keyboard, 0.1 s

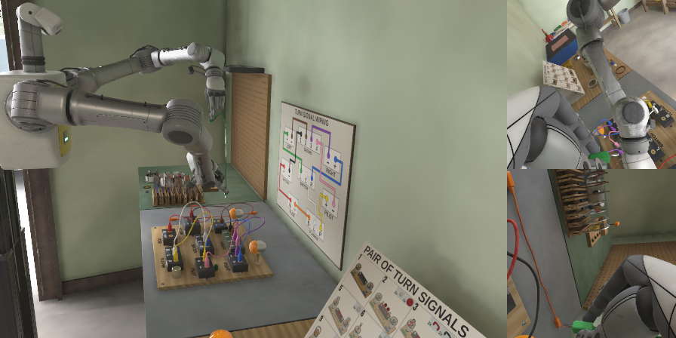R -101 514 1525, 64 71 28, -39 -2 92, 1, tips 16 37 134, 17 60 135, 7 47 79, -11 44 70. L -147 222 1510, -1 100 0, -25 0 97, 1, tips 17 -39 134, 17 -62 135, 7 -49 67, -12 -47 60. Base. Camera 680, 1 27 96, 100 -3 0

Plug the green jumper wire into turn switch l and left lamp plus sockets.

R> a2 r2 s4 e1 x1 middle 0 0 -1 L> d1 f9 w1 i1 l1 x1
